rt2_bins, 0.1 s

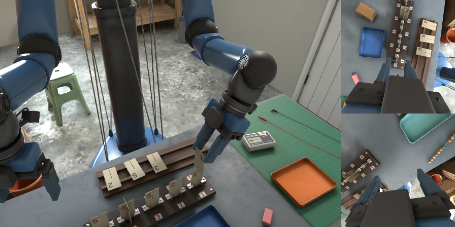R 619 -305 965, 2 0 -100, -26 -97 0, 94. L 625 79 962, 9 -49 -87, -98 -19 0, 35. Camera 1000 -130 1436, -73 24 -64, 31 95 1

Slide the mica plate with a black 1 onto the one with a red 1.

0 128 128 128 128 128 128 0 128 128 127 128 128 128 186
